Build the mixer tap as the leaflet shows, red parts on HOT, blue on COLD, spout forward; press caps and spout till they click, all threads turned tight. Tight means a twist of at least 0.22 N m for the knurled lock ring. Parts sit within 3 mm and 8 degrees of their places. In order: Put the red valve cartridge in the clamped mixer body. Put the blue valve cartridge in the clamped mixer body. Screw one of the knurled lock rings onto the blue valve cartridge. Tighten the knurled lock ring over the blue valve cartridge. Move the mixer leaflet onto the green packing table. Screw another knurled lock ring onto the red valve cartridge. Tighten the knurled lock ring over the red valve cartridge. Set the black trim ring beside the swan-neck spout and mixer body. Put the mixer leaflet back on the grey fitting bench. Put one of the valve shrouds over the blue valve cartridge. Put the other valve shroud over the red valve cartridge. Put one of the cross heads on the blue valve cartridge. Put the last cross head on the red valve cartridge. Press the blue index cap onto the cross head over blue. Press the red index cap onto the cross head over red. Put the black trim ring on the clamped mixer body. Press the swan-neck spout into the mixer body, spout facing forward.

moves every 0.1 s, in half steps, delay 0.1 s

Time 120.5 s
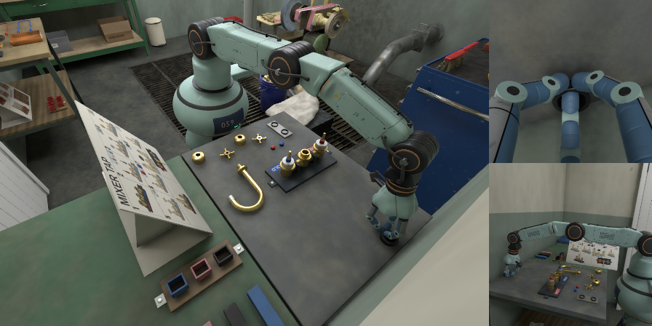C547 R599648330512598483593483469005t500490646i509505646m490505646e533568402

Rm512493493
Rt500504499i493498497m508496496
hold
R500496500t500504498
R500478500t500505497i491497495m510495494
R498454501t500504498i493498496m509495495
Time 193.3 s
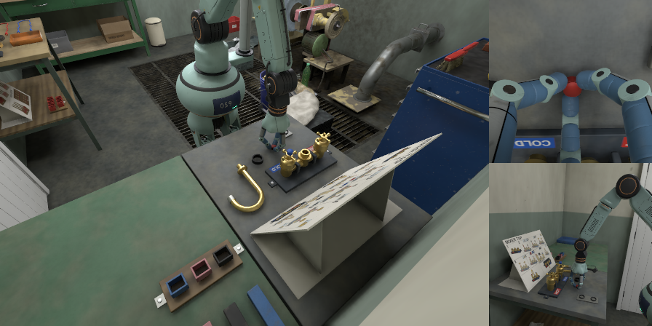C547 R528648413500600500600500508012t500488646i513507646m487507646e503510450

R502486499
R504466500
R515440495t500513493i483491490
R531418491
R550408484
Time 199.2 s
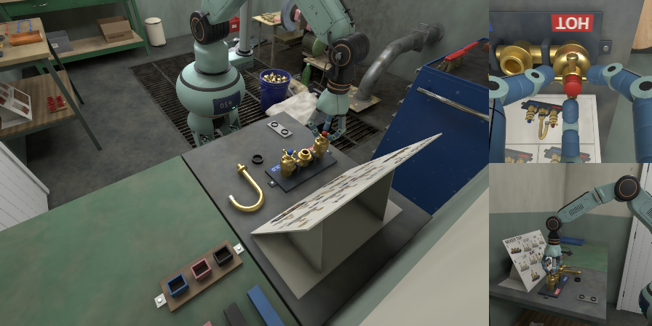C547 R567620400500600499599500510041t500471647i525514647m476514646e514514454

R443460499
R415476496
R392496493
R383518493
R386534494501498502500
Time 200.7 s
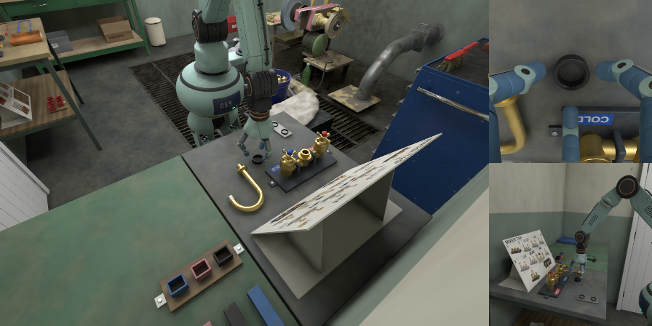C547 R513641397500600500599500511054t500465646i530518647m469518647e493509445

R503502501
R503516501
R502528499
R502532499
R502528499t500505501i495497500m505497500
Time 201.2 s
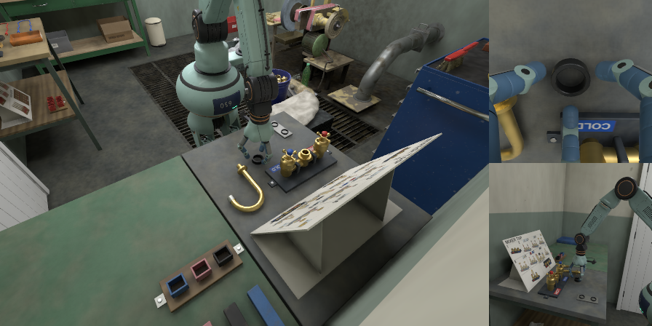C547 R514645397500600500599500511054t500465646i530518647m469518647e494511444

R500516500t500510501
R500506500t500505500i495497500m505497500
Rt500506500i495497500m505497500
Ri495497500m505497500
Rt500505498i494497498m505497498
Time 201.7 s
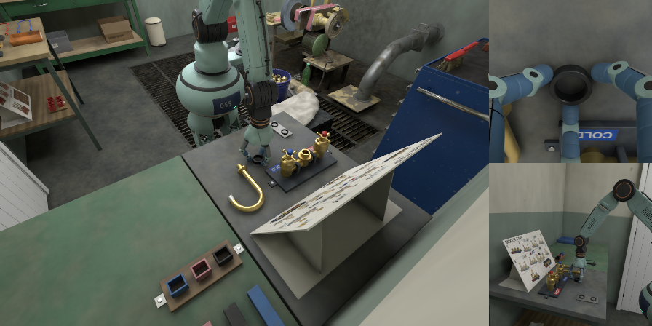C547 R514648397500600500599500511041t500473647i526515647m475514647e495513442

Rt500511496i486492495m512493495
Rt500513495i484491493m515491493
Rt500510497i487492495m512493495
hold
Rt500508497i489493496m510494496
Rt500507497i490494496m509494496
Rt500506498i491494497m508495497
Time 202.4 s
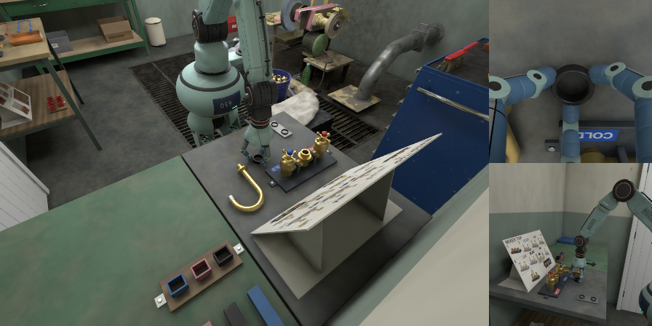C547 R514648397500600500599500511036t500476646i524514646m478513646e495513442

R500496500i492495497m507495497
R500474500
R504446500m507496497
R518416496
R536396493
R564398487t500506498
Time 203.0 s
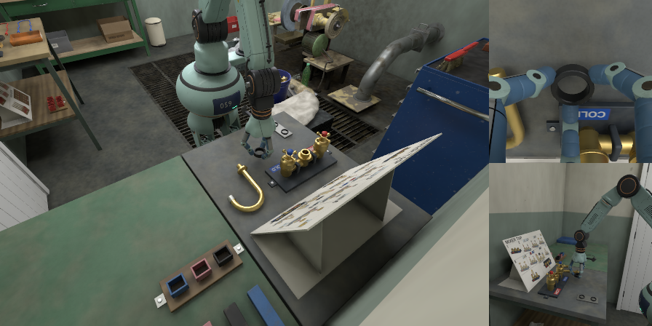C547 R516637396500600500599500511036t500476647i524514646m478513646e493507448

R590414482
R608442476
R615472473
R601512477500502500500
R578542483
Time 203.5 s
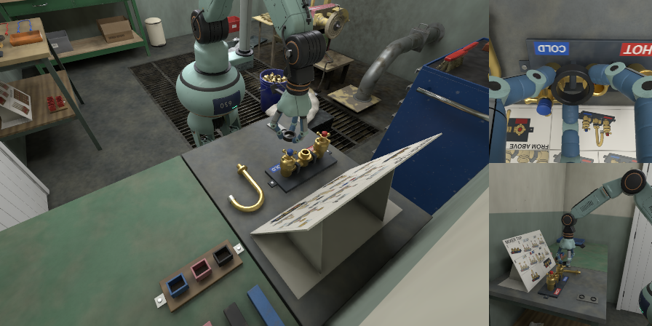C547 R540617391499600500599501511036t500475647i524514646m478513646e501507452

R546554491
R519550494
R504530498
hold
hold
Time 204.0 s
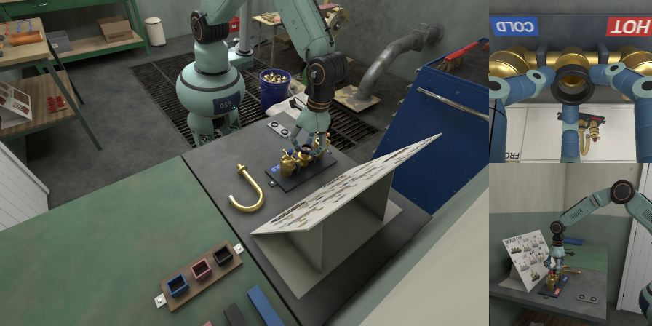C547 R552628389499600500599501510036t500475647i524514646m478513646e509517447

R500500500
R500502500
R500504500
R500504500501500502500
R500506500
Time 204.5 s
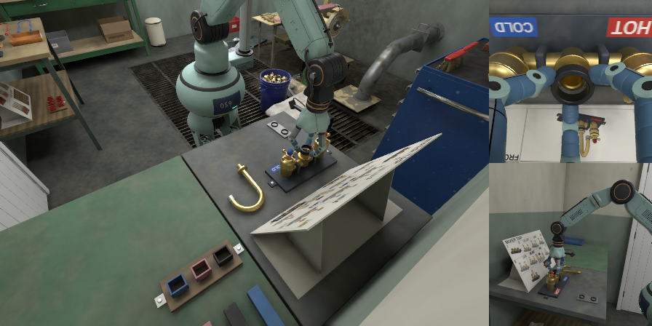C547 R552629389499600500599501510036t500475647i524514646m478513646e509517447

R500510500
R500512500
R500512500
R500512500
R500512500
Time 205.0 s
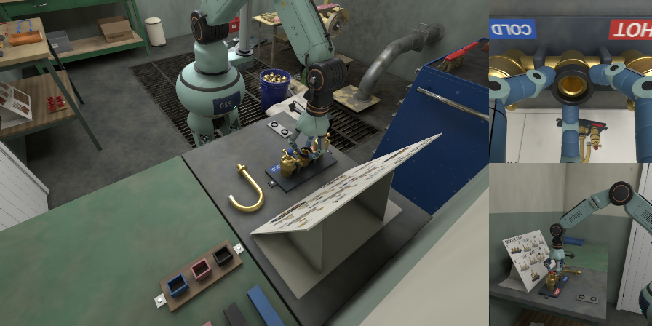C547 R552632389499600500599501510036t500475647i524514646m478513646e510519446

R500512500
R500510500
R500510500
R500500500
hold
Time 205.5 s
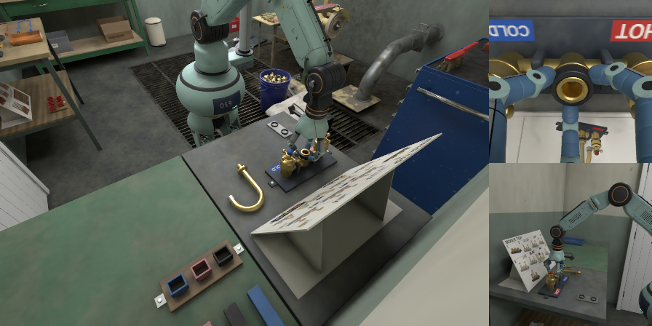C547 R552634389499600500599501510036t500476647i524514646m478513646e510520445

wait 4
Ri494496498m506496498
Rt500502499i498499499m502499499
Rt500499500i501500500m499500500
Rt500497500i502501500m497502500
Rt500495500i504502500m496502500
Rt500490500i508504500m492505500
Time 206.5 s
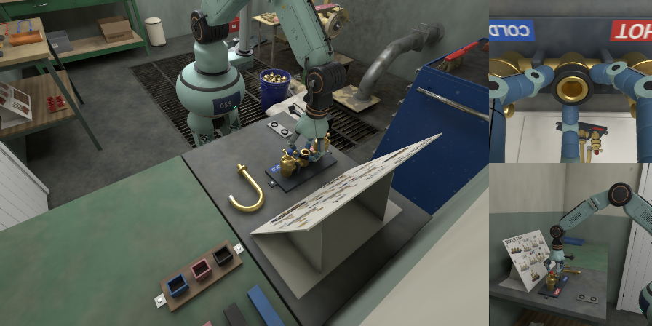C547 R552634389499600500599501510041t500473647i526515646m476514646e510520445

Rt500492500i505503500m495503500
Rt500495500i502501500
R500498500
R500478500
R500452500t500495500i504502501m495503501
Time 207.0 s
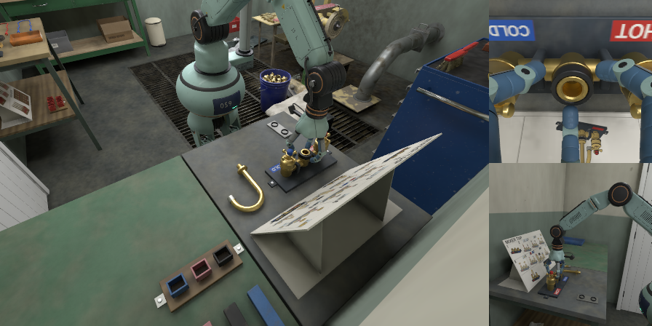C547 R552633389499600500599501510054t500465647i531517646m470517646e510520445

R497430497500504500500t500483500i514509501m485509501
R491418495500512500500t500472500i524514500m475514500
R481428487500544500500t500464500i531518500m469518500
R472448477500578500500t500477500i524514499m476514499
R465466470501598502500t500487499
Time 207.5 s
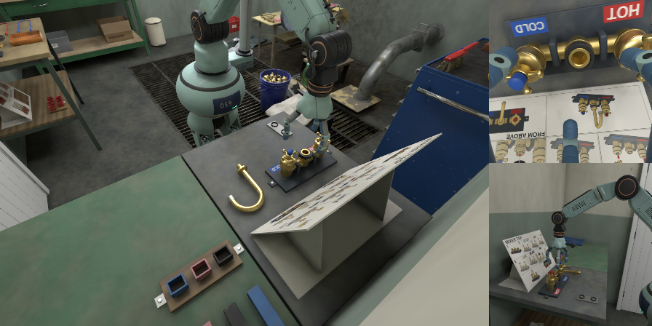C547 R549615387499600500599501487117t500432648i557533648m443533648e506512450

R459474468501606502500t500493499
R456484465500608500500t500495499
R456490465498606501500
R456494465498606501500t500501500i501500500
R456498465498608501500
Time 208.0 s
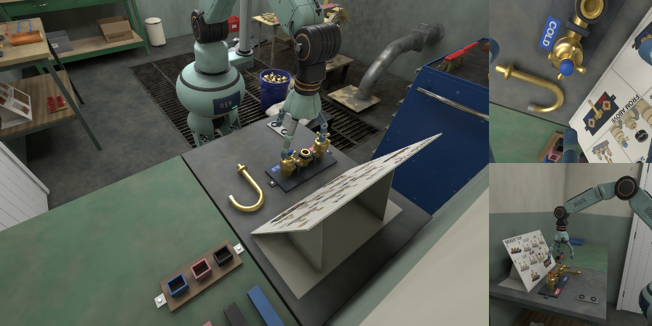C547 R538609377498600501543502410137t500422646i565538647m434538647e500511447

R455502463498608501500
R455506463499608503500
R453510464499608503500
R456512465498608501500
R456516465498608501500
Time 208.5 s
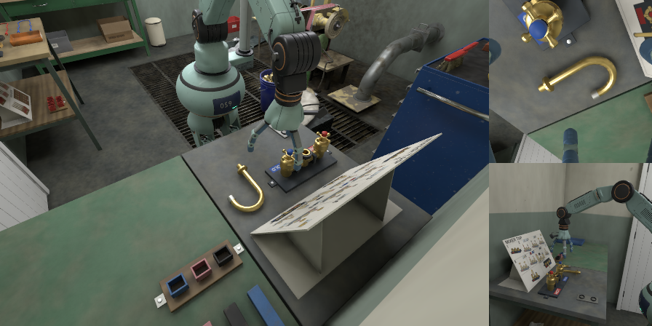C547 R526611367498600502446501416137t500423647i566538647m434538647e495515441

R457520467499608503500
R459526468499608503500
R462530469497608503500
R466536472497606503500
R469540474497604503500
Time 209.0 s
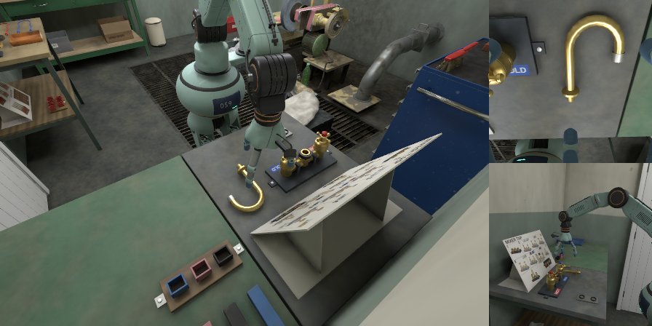C547 R515617359498600503400498503137t500423647i566538647m434538647e491521434

R473554479497602503500
R477564482497594503500
R486560489499564503500
R493552494498536501500
R497532499498514501500
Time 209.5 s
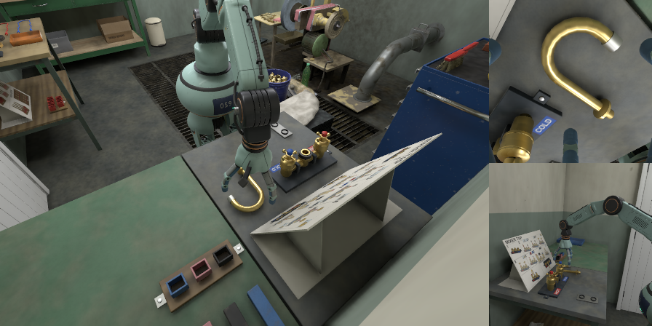C547 R509633354498600504432495573137t500423647i566538647m434538647e489531427

R500512500500504500500
hold
hold
R497514497
R494532496
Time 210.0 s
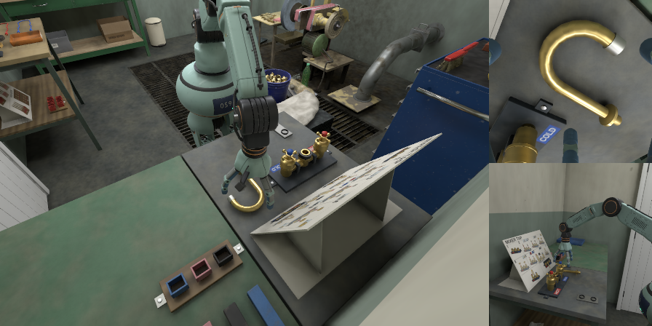C547 R509636354498600504435496576137t500423647i566538647m434538647e489533426

R495542498
R497544499497500499500
R499540498
R500534500t500505500i496498500m504497500
R500518500
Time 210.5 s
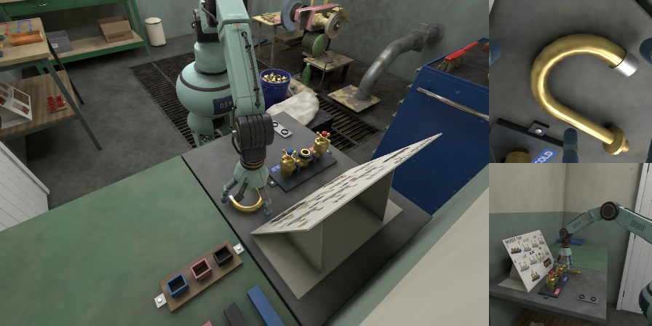C547 R508646353498600503435496576137t500424647i566538647m434538647e489538424

R500506500t500505500i496498500m504498500
Rt500503500i496498500m504498500
Ri496498500m504498500
Rt500502500i500501500m500501500
Rt500502500i501501500m500501500
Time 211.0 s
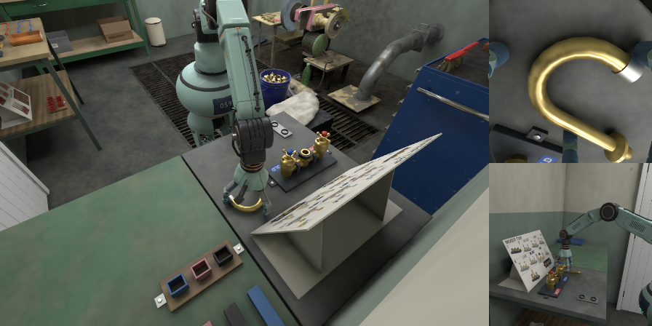C547 R508648353498600503435497576125t500431647i562535646m439535646e489540423

Rt500503500
Rt500503500
Rt500503500
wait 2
Rt500497500i498499500m502499500
Rt500502501i492495502m508495502
Rt500509501i483491502m517491502
Rt500517501i475486502m525486502
Rm525487501
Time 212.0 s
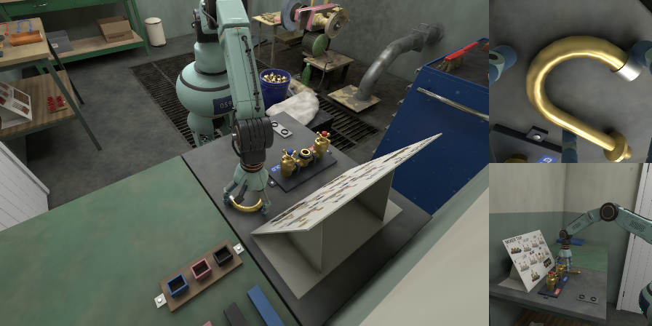C547 R508648353498600503435497576115t500439648i561532647m440532647e489539423

Rt500509500i476490502
Rt500505500
hold
Ri476492501
hold
Rm525492501
hold
Ri476493501
R500498500m525493501
R500482500
R501460502
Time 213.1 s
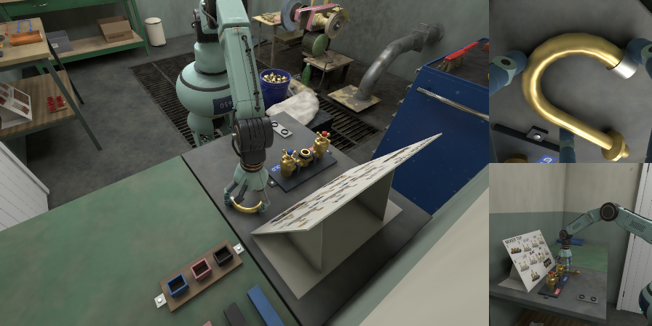C547 R508648353498600503435497576108t500446648i560529647m441528647e489539423

R504436505501498502500i475493501
R508424508503492503500
R510426509508466508500
R513436510515438513500
R517444514520426515500
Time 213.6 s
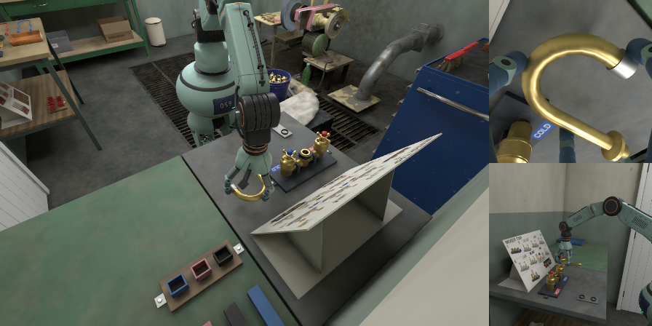C547 R509632355495600505427493568108t500446648i560529648m441528648e490531427

R518446516521424517500
R520446520523420516500
R523448523525422517500
R527452525528424518500
R527454527530424517500i475494501
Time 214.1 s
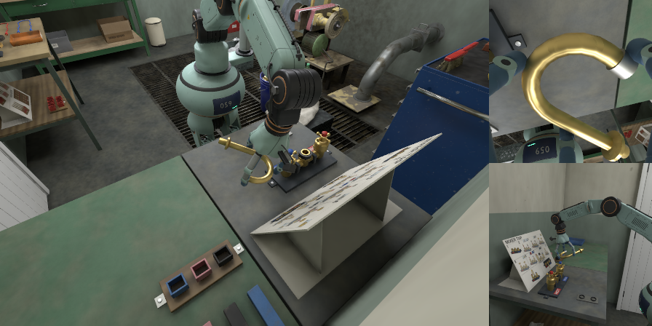C547 R513617359474596513404474499108t500446648i560529648m441528648e498533429

R528456529531426517500
R529458531532426519500m525494500
R530462533533428520500
R533462536536428521500
R533466536538432521500
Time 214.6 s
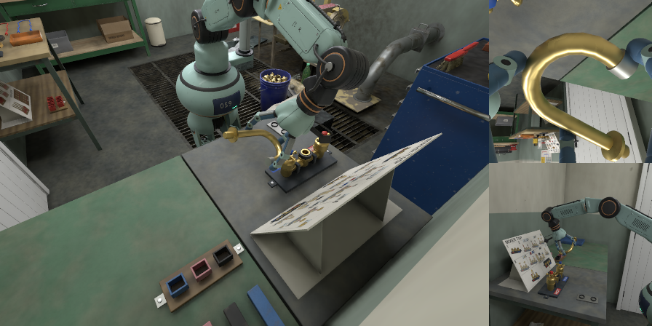C547 R520605368449585511436471429108t500446648i560529647m441528648e508534434

R534468537541432523500
R534470537542434525500
R535472539544434526500
R535476539545436528500
R535478539546438530500
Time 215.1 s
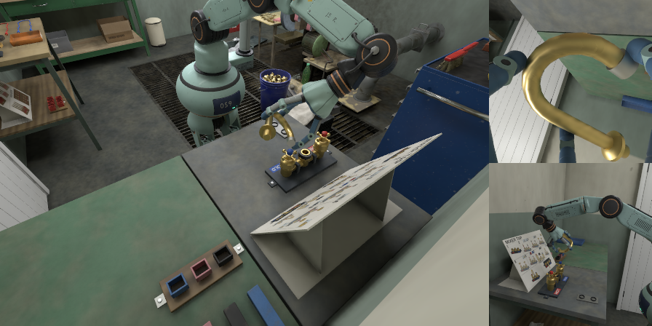C547 R529596377428569501497498400108t500446648i560529647m441528647e519533442

R535482539546442534500
R533484540547444536500
R532488538548446540500
R531490536549450542500
R531494536551452545500
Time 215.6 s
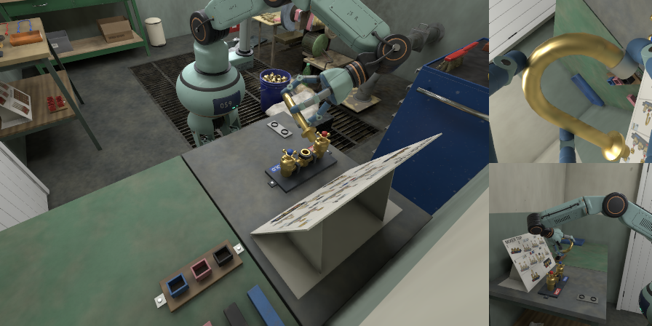C547 R537590387413546481542546422108t500446648i560529647m441528647e528532452

R528498534550454548500
R525502531547458551500
R522506530546462554500
R518510525547466558500
R515516520544468559500i474495501
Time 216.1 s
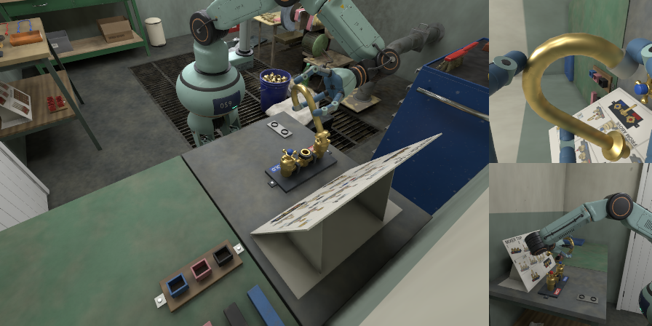C547 R545589396411518458531591473108t500446648i560529647m441529647e536534460

R511530515537474554500
R507540510527484541500
R502542504515492524500
R500538500i475494501m526494501
R500524500
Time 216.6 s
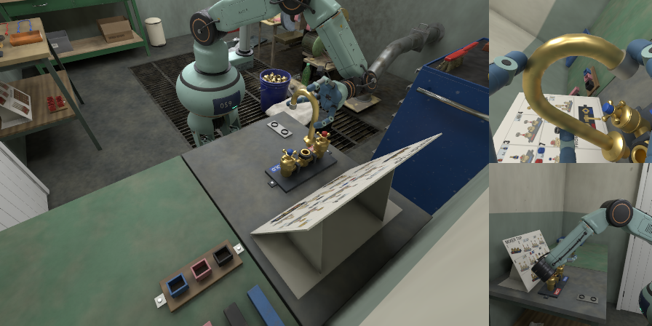C547 R547597399418496443492600505108t500447648i560530648m441529647e541540463

hold
hold
hold
R498502501
R496506502500498500500
R496510502498498501500
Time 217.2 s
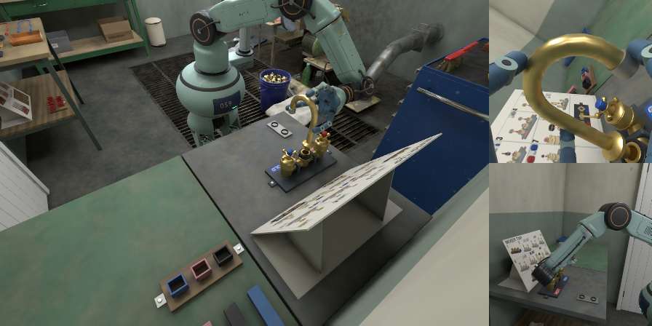C547 R547600399418496443492600505108t500447648i560530648m441529647e542542463

R496510502
R498510501
R500510500
R500512500
R500512500
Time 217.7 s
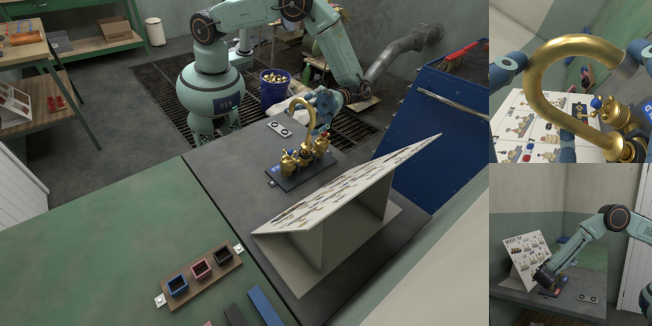C547 R547603399419495442491600504108t500447648i560530648m441529647e542544463

R500510500
R500510500
R500510500
R500510500
R500510500
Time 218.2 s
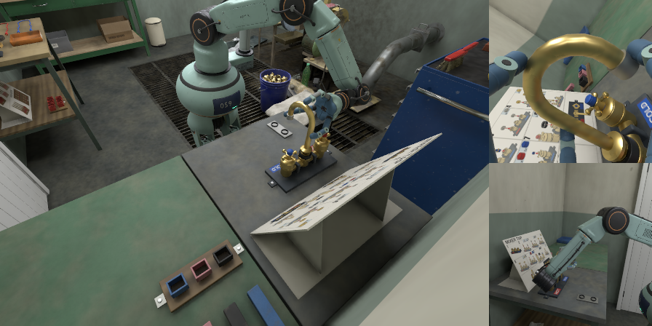C547 R547606399419495442491600504108t500447648i560530648m441529647e543546462

R500508500
R500508500
R500508500m527494500
R500510500
R500510500i474495501m526496500
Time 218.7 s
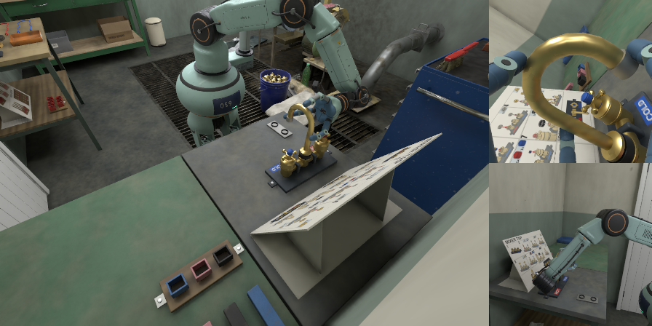C547 R547608399419495442491600503108t500446648i560529648m441528648e544548462

R500512500i474496501m526498501
R500514500
R501516497
R501516497i474497501
Ri474497501m525502500
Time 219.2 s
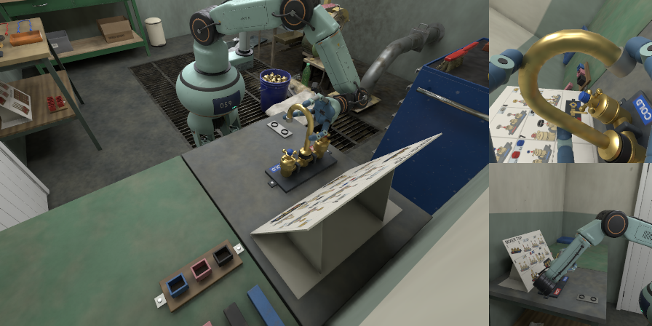C547 R546609399419494442492600502109t500443648i561527648m442524648e544550462

hold
Ri475496501m523497500
hold
R500508500t500507500i486496501m513497501
R500502500t500502500i498500500m503501500
R500498500t500499500i502502500m499502500
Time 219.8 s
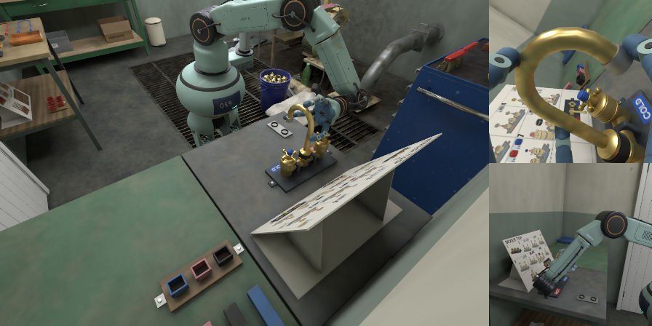C547 R546610399419494442491600503109t500440648i561523648m442521648e544550462

Rt500497500i503503500m497504500
R501498502t500490500i506507501m494507501
Rt500486500i508512500m490514500
Rt500488499i503510500m491514499
Rt500493499i498506499m499509499
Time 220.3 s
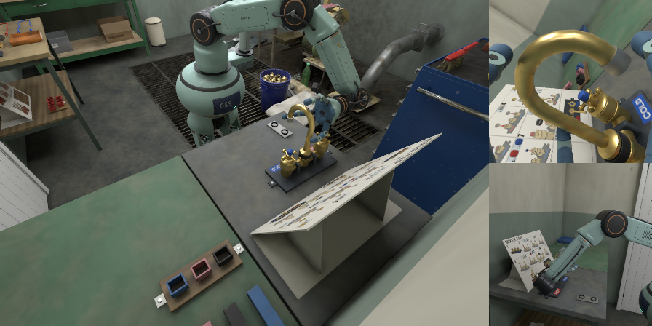C547 R547610399419495442491600504128t500430648i568530648m434529648e544549462

Ri497503499
hold
R506498504
R522490514i500501500
R536478526503500497500
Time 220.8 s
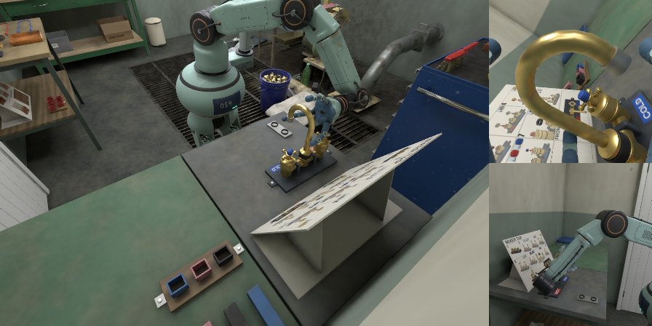C547 R547609399419495442491600504137t500423647i566537647m433538647e544549462

R545462533507500490500
R548446534512500482500
R551432536519500474500
R548430534521500473500
R537444525514500478500
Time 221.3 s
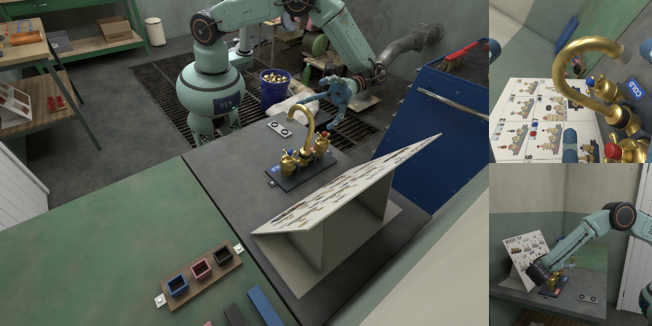C547 R559598408419511442504599513138t500423647i566538647m433538647e544540470

R524464515509500485500
R511484506
hold
hold
hold
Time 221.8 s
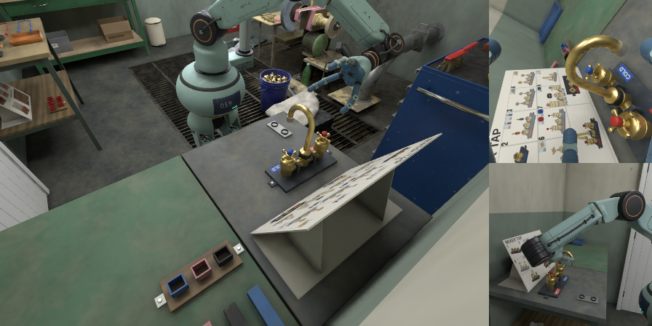C547 R565590412421525444515597521138t500423647i566538647m433538647e543533474

hold
hold
hold
hold
hold
